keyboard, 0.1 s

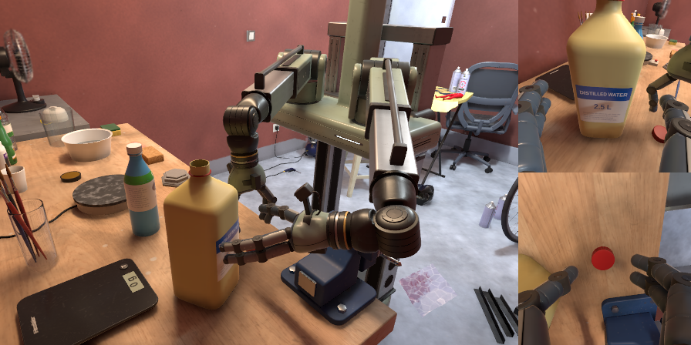R -12 455 684, 9 100 -4, 82 -6 57, 62, tips 0 -40 145, 12 39 146, -12 38 146. L -11 355 512, -89 26 38, 39 0 92, 126, tips 0 76 145, 12 -74 147, -12 -74 147. Camera 529, 1 43 90, 100 -1 0

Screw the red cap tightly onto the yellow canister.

R> d3 s2 q2 j1
